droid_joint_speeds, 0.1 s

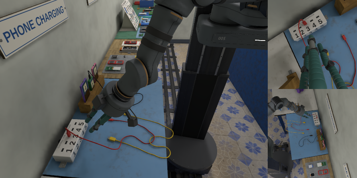R joints -18 68 71 81 86 -24 -60, 491 -457 126, 4 -60 -80, -94 -29 17, 30. Torso joints 916. Base. Camera 837 -206 588, -77 -20 -61, -23 97 -3

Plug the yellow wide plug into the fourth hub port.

[-0.22, -0.05, -0.01, 0.35, -0.45, -0.57, -0.41, 0.76, 0.000, 0.000, 0.000, 0.00]
